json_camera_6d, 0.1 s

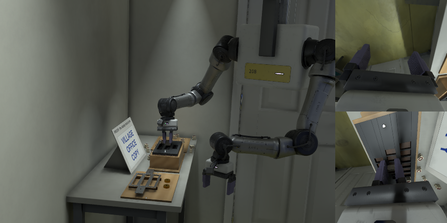R 1 143 1853, 1 100 5, -99 0 15, 19. L 193 288 1436, -3 98 19, -79 -15 60, 94. Base. Camera 612, 3 -98 -19
{"right": {"position": [0.001, 0.143, 1.853], "rotation": [-0.151, 0.048, -0.987, -0.988, 0.003, 0.151], "gripper": 0.019}, "left": {"position": [0.193, 0.288, 1.436], "rotation": [-0.617, 0.133, -0.776, -0.786, -0.146, 0.600], "gripper": 0.094}, "base": [0.000, 0.000, 0.000]}

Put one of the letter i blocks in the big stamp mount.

{"right": {"position": [0.000, 0.146, 1.853], "rotation": [-0.142, 0.048, -0.989, -0.990, 0.005, 0.143], "gripper": 0.000}, "left": {"position": [0.193, 0.288, 1.436], "rotation": [-0.617, 0.132, -0.776, -0.787, -0.146, 0.600], "gripper": 0.094}, "base": [0.000, 0.000, 0.000]}
